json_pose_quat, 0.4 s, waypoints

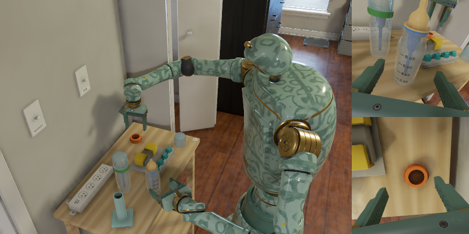R 605 -288 93, 2 3 -100, 93 -38 1, 78. L 512 99 85, 46 -85 -25, -88 -48 0, 84. Base. Camera 534 994 1066, -8 -80 -59, -99 11 -3
{"right": {"position": [0.605, -0.288, 0.093], "rotation": [0.007, -0.830, -0.557, -0.018], "gripper": 0.078}, "left": {"position": [0.512, 0.099, 0.085], "rotation": [0.312, 0.679, -0.406, 0.526], "gripper": 0.084}, "base": [0.000, 0.000, 0.000]}

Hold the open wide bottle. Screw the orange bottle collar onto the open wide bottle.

{"right": {"position": [0.608, -0.304, 0.069], "rotation": [-0.008, -0.830, -0.557, 0.002]}, "left": {"rotation": [0.313, 0.680, -0.406, 0.524]}}
